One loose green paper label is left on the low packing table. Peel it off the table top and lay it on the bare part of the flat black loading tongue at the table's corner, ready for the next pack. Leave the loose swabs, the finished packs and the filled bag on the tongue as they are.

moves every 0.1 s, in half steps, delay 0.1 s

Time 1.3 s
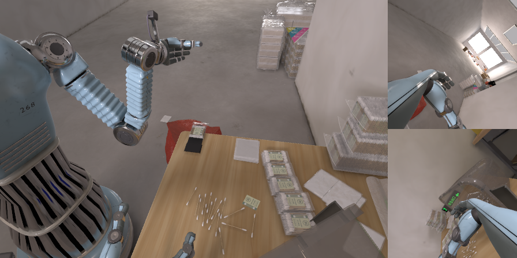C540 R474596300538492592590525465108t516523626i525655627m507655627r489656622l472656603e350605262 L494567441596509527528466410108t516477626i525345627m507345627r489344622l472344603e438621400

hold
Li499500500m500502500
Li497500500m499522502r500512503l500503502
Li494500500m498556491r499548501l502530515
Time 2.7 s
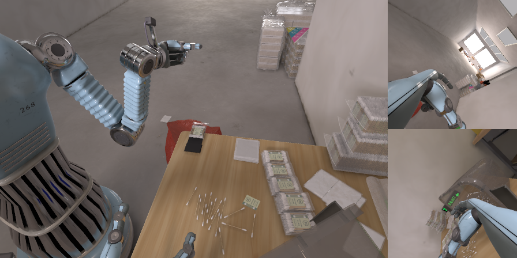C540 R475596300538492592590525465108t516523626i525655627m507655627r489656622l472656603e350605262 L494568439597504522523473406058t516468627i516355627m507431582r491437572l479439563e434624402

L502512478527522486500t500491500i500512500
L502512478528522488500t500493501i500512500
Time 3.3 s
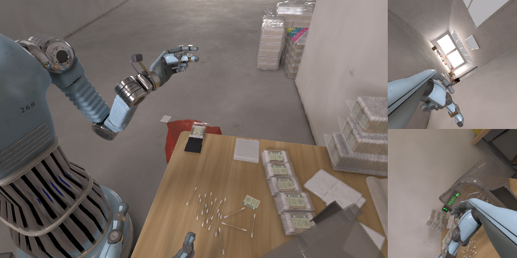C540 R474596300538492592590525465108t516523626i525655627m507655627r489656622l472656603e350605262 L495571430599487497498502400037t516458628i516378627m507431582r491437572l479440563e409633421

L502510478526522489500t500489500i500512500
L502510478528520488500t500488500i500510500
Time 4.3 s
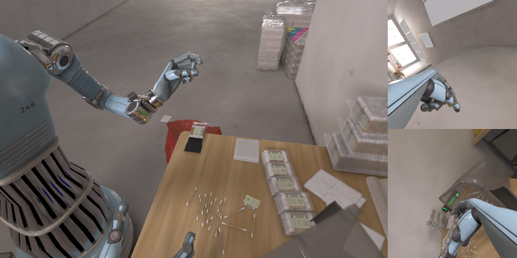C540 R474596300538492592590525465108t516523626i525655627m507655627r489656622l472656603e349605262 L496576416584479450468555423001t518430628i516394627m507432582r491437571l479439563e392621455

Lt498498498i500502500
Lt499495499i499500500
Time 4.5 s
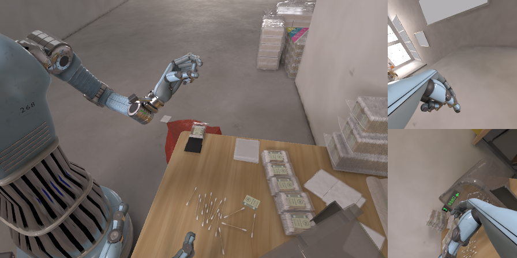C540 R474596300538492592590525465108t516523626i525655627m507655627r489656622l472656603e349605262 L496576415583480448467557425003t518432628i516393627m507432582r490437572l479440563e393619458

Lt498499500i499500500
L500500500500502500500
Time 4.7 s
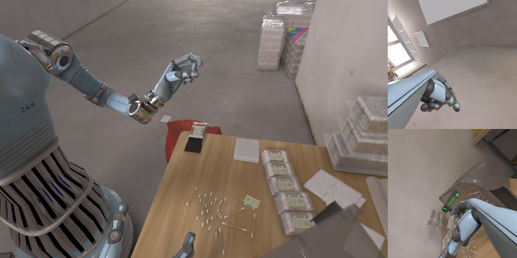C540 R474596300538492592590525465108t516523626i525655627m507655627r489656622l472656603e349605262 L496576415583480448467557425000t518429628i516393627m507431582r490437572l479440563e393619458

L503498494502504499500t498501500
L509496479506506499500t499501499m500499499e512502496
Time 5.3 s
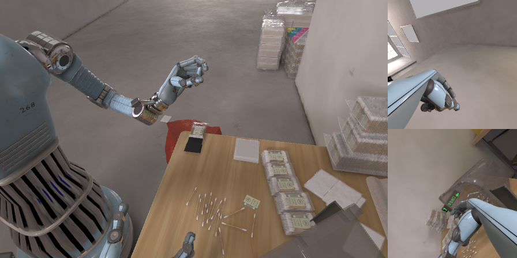C540 R474596300538492592590525465108t516523626i525655627m507655627r489656622l472656603e350605262 L501576403576485437460566436001t517429627i516393627m507431581r490437572l479440563e396620456

L536510391536530499500t500499500e543510475
L540520382539532502500e551510471
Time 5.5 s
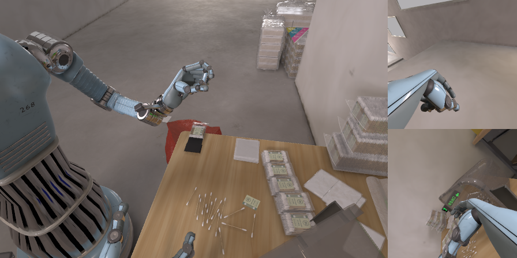C540 R474596300538492592590525465108t516523626i525655627m507655627r489656622l472656603e349605262 L504577391569492428455573449001t516430627i516393627m507431581r490437572l479440563e401622453

L541532375546532505500e555508467
L543546374552532509500e558506463
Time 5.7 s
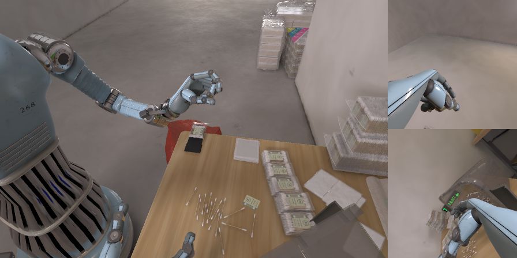C540 R474596300538492592590526465108t516523626i525655627m507655627r489656622l472656603e349605262 L510581374557509418448581472001t516429627i516393627m507431581r490437572l479440563e410623448

L544558378556530512500e563502460
L547572387558526515500
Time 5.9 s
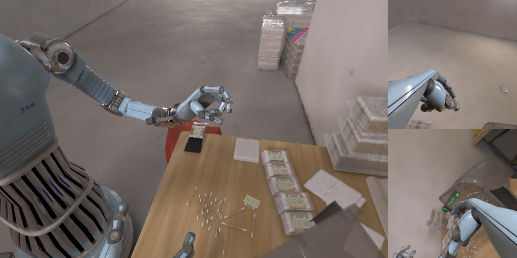C540 R474596300538492592590525465108t516523626i525655627m507655627r489656622l472656603e349605262 L513586363549523416444582490000t516429627i516393627m507431581r490437572l479440563e413624446

L548580401559522519500e564494453
L548586419561518522500t500501500e561494448
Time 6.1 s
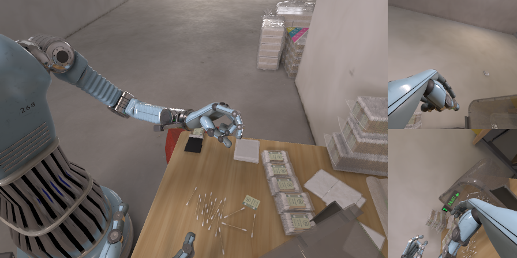C540 R474596300538492592590525465108t516523626i525655627m507655627r489656622l472656603e350605262 L518596351539544419439578513000t516429626i516393627m507431581r490437572l479440563e421623441

L548588441562512524500e558490447
L547586460559506526500
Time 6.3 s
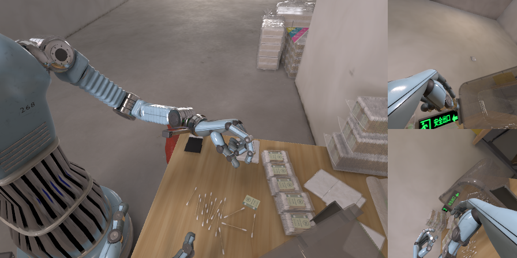C540 R474596300538492592590526465108t516523626i525655627m507655627r489656622l472656603e350605262 L524609342528569433433564539001t516430627i516393627m507431581r490437572l479440563e431621433

L543578478557502527500
L540570495552498527500t500499500e553478454
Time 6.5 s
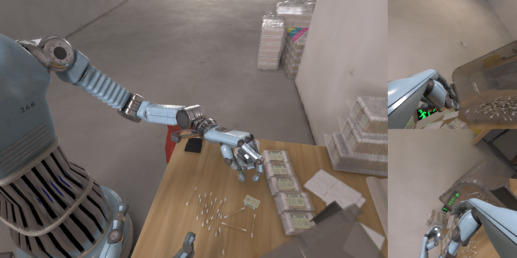C540 R474596300538492592590525465108t516523626i525655627m507655627r489656622l472656603e350605262 L527617340521581445430552549001t516430626i516393627m507431581r490437572l479440563e434620430

L534556509547496525500e547480455
L526546516544494524500e540478461
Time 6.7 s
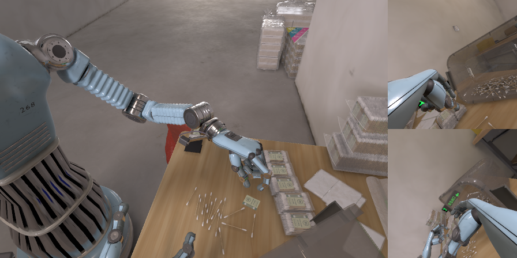C540 R474596300538492592590525465108t516523626i525655627m507655627r489656622l472656603e350605262 L531625341513592462425534556001t516430627i516393627m507431581r490437572l479440563e440618426

L519534519538492521500e536476465
L515524519532492517500e528480472
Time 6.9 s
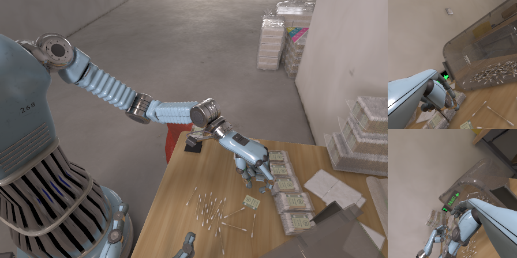C540 R474596300538492592590525465108t516523626i525655627m507655627r489656622l472656603e350605262 L534630343505597477421518559001t516429627i516393627m507431581r490437572l479440563e445615421

L510518520525492514500e522482477
L507510517517494511500e517486485
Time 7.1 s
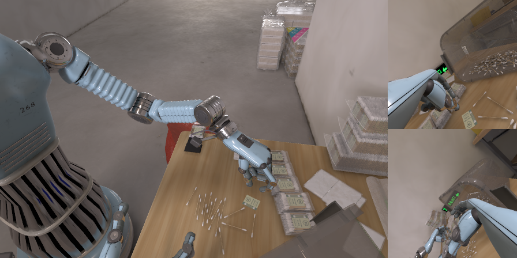C540 R474596300538492592590525465108t516523626i525655627m507655627r489656622l472656603e350605262 L535633347498599490418504557000t516429627i516393627m507431581r490437572l479440563e449612417

L504504512511496508500e511492490
L501502506506498503500
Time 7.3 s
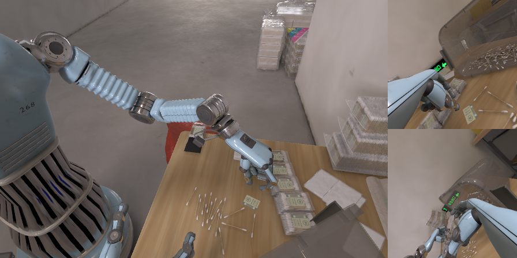C540 R474596300538492592590525465108t516523626i525655627m507655627r489656622l472656603e349605262 L535633348495600493417500556000t516429627i516393627m507431581r490437572l479440563e450611416

hold
hold
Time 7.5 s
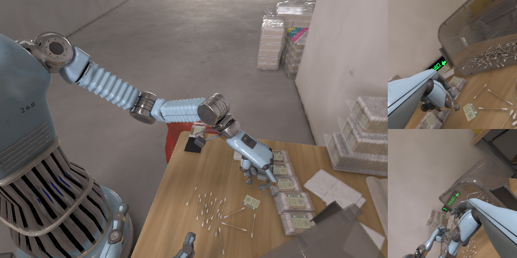C540 R474596300538492592590526465108t516523626i525655627m507655627r489656622l472656603e349605262 L535634349494600495417498556000t516429627i516393627m507431581r490437572l479440563e450611416

hold
hold
L497522495
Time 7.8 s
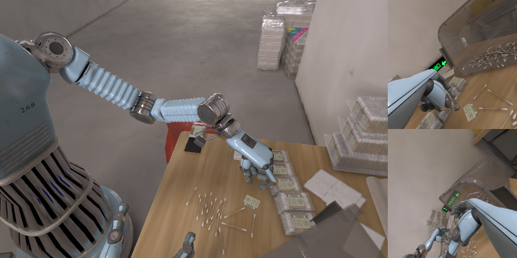C540 R474596300538492592590525465108t516523626i525655627m507655627r489656622l472656603e350605262 L535634349494600495417498556000t516429627i516393627m507431581r490437572l479440563e451611416

L495546491
L494552492
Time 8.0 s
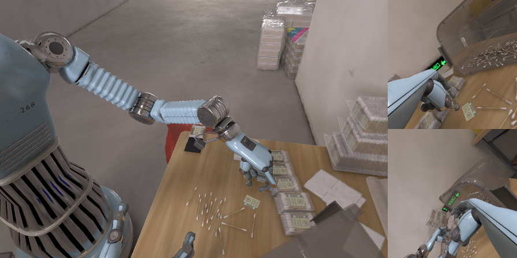C540 R474596300538492592590525465108t516523626i525655627m507655627r489656622l472656603e350605262 L535637348494600495417498556000t516429627i516393627m507431581r490437572l479440563e450612415

L495548494
L496542493
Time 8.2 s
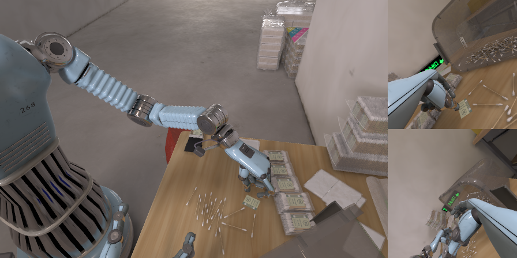C540 R474596300538492592590525465108t516523626i525655627m507655627r489656622l472656603e350605262 L534644347494600495417498556000t516429627i516393627m507431581r490437572l479440563e447614414

L498536496
L497526499
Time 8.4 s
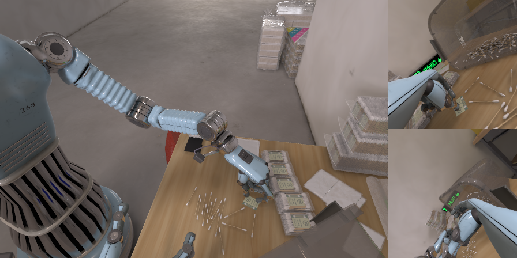C540 R474596300538492592590525465108t516523626i525655627m507655627r489656622l472656603e350605262 L534647346494600495417498556000t516429627i516393627m507431581r490437572l479440563e447615414

L498516501
L500508500
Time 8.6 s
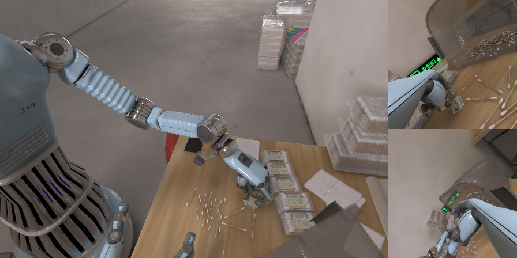C540 R474596300538492592590525465108t516523626i525655627m507655627r489656622l472656603e350605262 L534650346494600495417498556000t516429627i516393627m507431581r490437572l479440563e446615414

hold
hold
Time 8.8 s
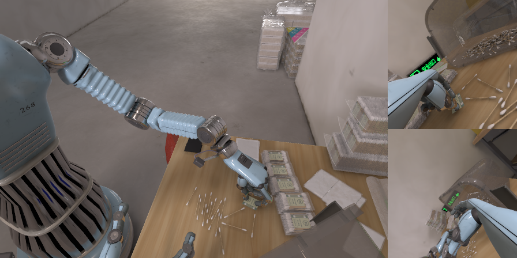C540 R474596300538492592590525465108t516523626i525655627m507655627r489656622l472656603e350605262 L534651346495600495417498556000t516429627i516393627m507431581r490437572l479440563e446616414

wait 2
L498502501
L498504501
hold
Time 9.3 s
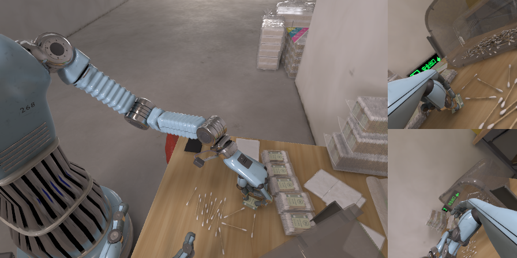C540 R474596300538492592590525465108t516523626i525655627m507655627r489656622l472656603e350605262 L534651346495600495417498556000t516429627i516393627m507431581r490437572l479440563e446616414

R500500500 L500506500
hold
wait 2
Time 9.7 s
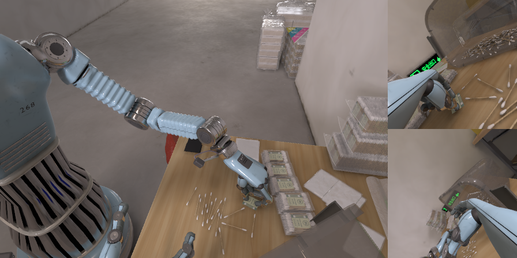C540 R474596300538492592590525465108t516523626i525655627m507655627r489656622l472656603e350605262 L534651346495600495417499556000t516429627i516394627m507431581r490437572l479440563e446616414

Lt500492500i501505501
L498506501
Lt500492499
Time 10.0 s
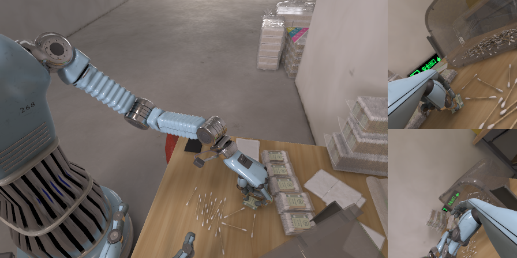C540 R474596300538492592590525465108t516523626i525655627m507655627r489656622l472656603e350605262 L534651346495600495417499556000t516428627i516394627m507431581r490437572l479440563e446616414

Lt499498499i500505500
Lt499490497i500505500
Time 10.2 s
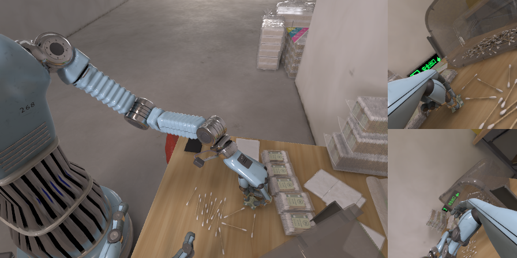C540 R474596300538492592590525465108t516523626i525655627m507655627r489656622l472656603e350605262 L534651346495600495417498556000t517425628i517397628m507429581r490437572l479440563e446616414

Lt499492498i500505500
Lt499501499i500505500
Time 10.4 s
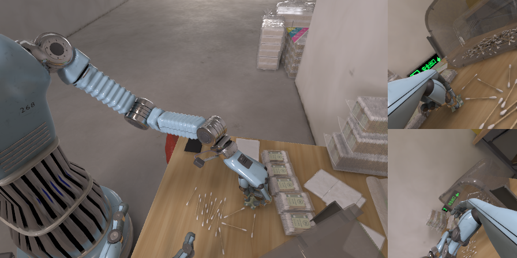C540 R474596300538492592590525465108t516523626i525655627m507655627r489656622l472656603e350605262 L534651346495600495417499556000t517424627i517399628m507429581r490437572l479440563e446616414

Lt499494498i501505500
Li500505500
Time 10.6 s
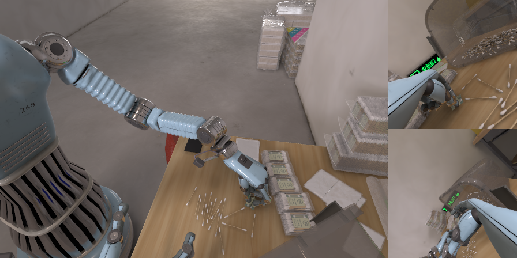C540 R474596300538492592590525465108t516523626i525655627m507655627r489656622l472656603e350605262 L534651346495600495417499556000t518421626i517400627m507429581r490437572l479440563e446616414

Lt498502500i500505500
Lt498496499i500505500
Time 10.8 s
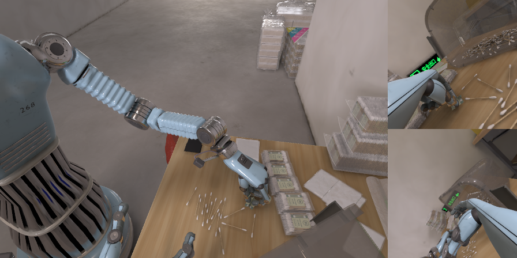C540 R474596300538492592590525465108t516523626i525655627m507655627r489656622l472656603e350605262 L534651346495600495417499556000t518420626i518403627m506429581r490437572l479440563e446616414

Lt498495498
L498506501t498495498i500504500
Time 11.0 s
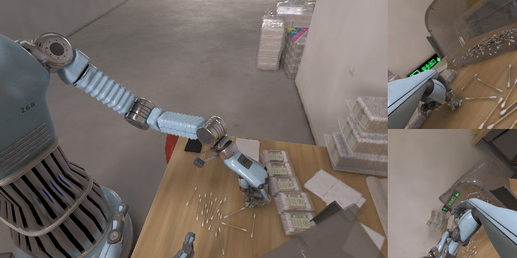C540 R474596300538492592590525465108t516523626i525655627m507655627r489656622l472656603e349605262 L534651346495600495417499556000t518421626i518405627m507430581r490437572l479440563e446616414

L498508501t498498499i500505500
Lt498497499i500503499r500500499l501500499
Lt499493498i501507498m501501496r500500496l501500497
Lt499490496i502510497l501500496
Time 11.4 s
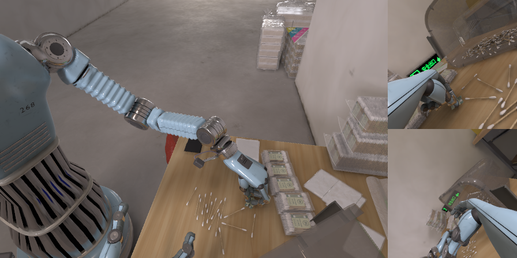C540 R474596300538492592590525465108t516523626i525655627m507655627r489656622l472656603e350605262 L534651346495600495417499556000t518421627i518405627m507430581r490437571l479439562e446616414

L499506503m500501496r500500496l501500496
Lm500501496r500500496l501500496
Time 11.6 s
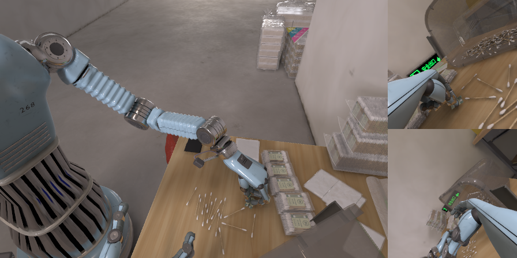C540 R474596300538492592590525465108t516523626i525655627m507655627r489656622l472656603e350605262 L534651346495600495417498556000t518420626i518405627m507429580r491438568l479439560e446616414

Lt499491497m500501496r500500496
L498506501r500500496l501500497
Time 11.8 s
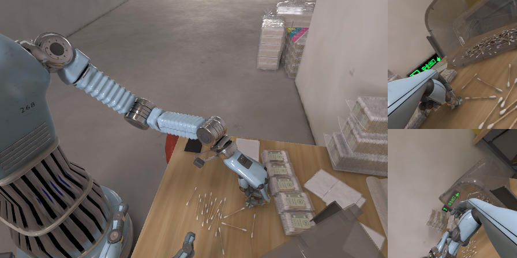C540 R474596300538492592590525465108t516523626i525655627m507655627r489656622l472656603e350605262 L534651346495600495417498556000t518420626i518405627m506429580r491438566l479439557e446616414

Lr499500496l500500497
Lm501501496r499500496l500500497
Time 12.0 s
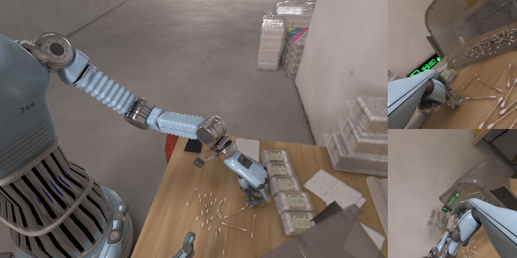C540 R474596300538492592590525465108t516523626i525655627m507655627r489656622l472656603e350605262 L534651346495600495417498556000t518420626i518405627m506429579r491438564l479439556e446616414

Ll500500497
Lr500499497l501499497
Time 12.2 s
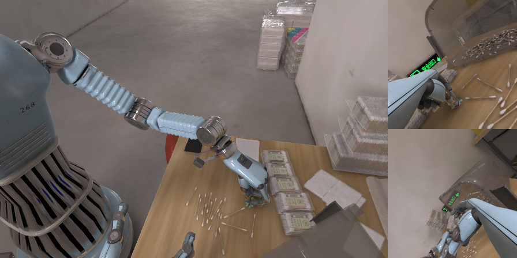C540 R474596300538492592590525465108t516523626i525655627m507655627r489656622l472656603e350605262 L534651346495600495417499556000t518420626i518405627m507428579r490438561l479439553e446616414

L500496500m500501496
L498488501r500498498l500499498
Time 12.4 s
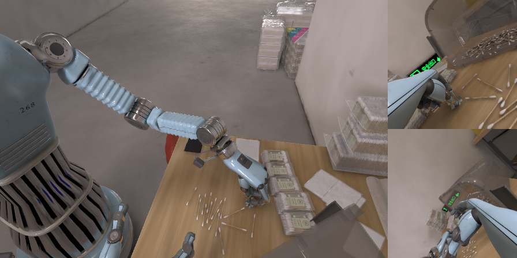C540 R474596300538492592590525465108t516523626i525655627m507655627r489656622l472656603e350605262 L534651346495600495417498556000t518420626i518405627m507428579r491438560l479438552e446616414

L497476506r499498499
L491464514r499498499
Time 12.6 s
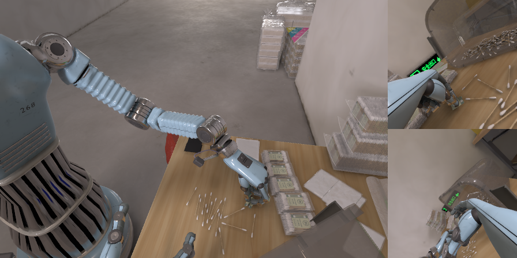C540 R474596300538492592590525465108t516523626i525655627m507655627r489656622l472656603e350605262 L534650346494600495417498556000t518420626i518405627m506428579r491437559l478438551e446616414

L489464517m501501496r499498499
L486470521
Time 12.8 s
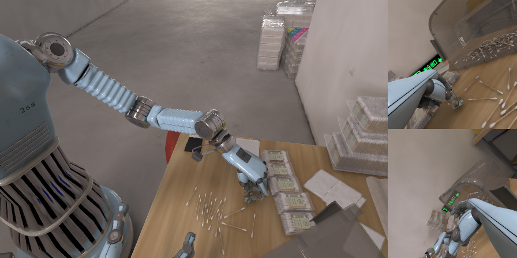C540 R474596300538492592590525465108t516523626i525655627m507655627r489656622l472656603e350605262 L533645348495600495417498555000t518420626i518405627m506428579r490436558l478438551e446615415

L489482517
L495492507
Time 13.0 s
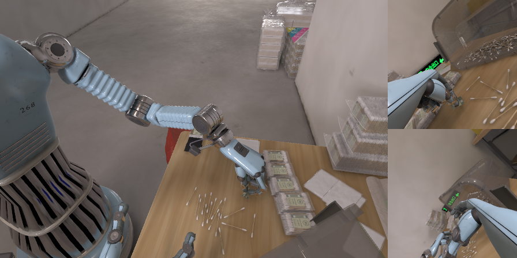C540 R474596300538492592590525465108t516523626i525655627m507655627r489656622l472656603e350605262 L531642351495600495417498555000t518420626i518405627m507428579r490435557l478438551e445616419

hold
hold
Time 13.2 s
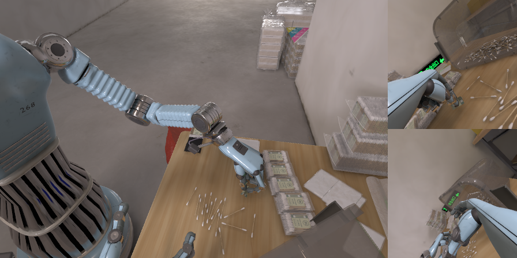C540 R474596300538492592590525465108t516523626i525655627m507655627r489656622l472656603e350605262 L531642351495600495417498556000t518420626i518405627m507428579r490435557l478438551e445616419

L498500501
L492498511500508500500
L481494528500520500500
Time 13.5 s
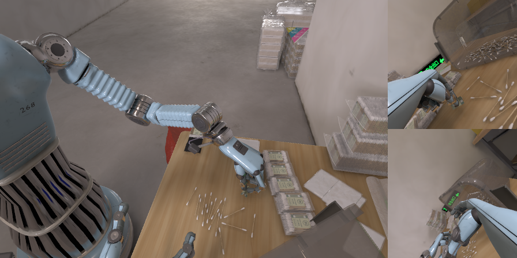C540 R474596300538492592590525465108t516523626i525655627m507655627r489656622l472656603e350605262 L531642351495600495417498556000t518420626i518405627m507428579r490435557l478438551e445615419

L471490544500528500500
L465490550500532500500
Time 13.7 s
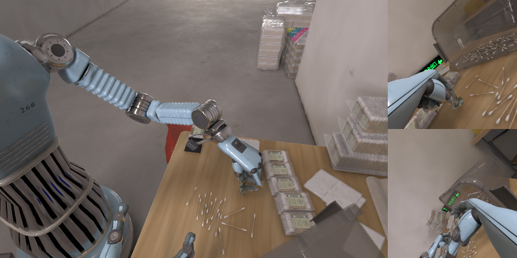C540 R474596300538492592590525465108t516523626i525655627m507655627r489656622l472656603e349605262 L529641353494600496421498561000t518420626i518405627m507428579r490435557l478438551e445615423

L462492553500536500500
L463492555499536503500
